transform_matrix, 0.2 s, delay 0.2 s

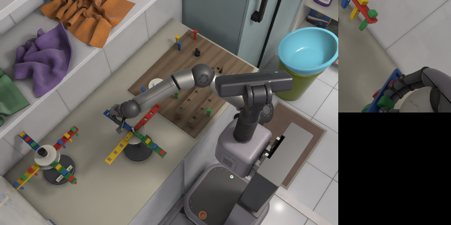R 531 187 972, -3 0 -100, 100 2 -3, 13, tips 12 25 104, 20 51 105, 6 51 105, -8 36 47. Base. Camera -99 539 2282, 32 -35 -88, -78 -63 -4
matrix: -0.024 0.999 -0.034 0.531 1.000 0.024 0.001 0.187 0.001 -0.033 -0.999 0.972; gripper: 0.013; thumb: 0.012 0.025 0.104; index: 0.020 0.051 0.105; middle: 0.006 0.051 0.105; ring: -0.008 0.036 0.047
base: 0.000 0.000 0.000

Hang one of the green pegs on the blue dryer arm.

matrix: -0.024 0.999 -0.034 0.531 1.000 0.024 0.001 0.187 0.001 -0.034 -0.999 0.976; gripper: 0.023; thumb: 0.012 0.020 0.104; index: 0.020 0.058 0.105; middle: 0.006 0.057 0.105; ring: -0.008 0.036 0.049
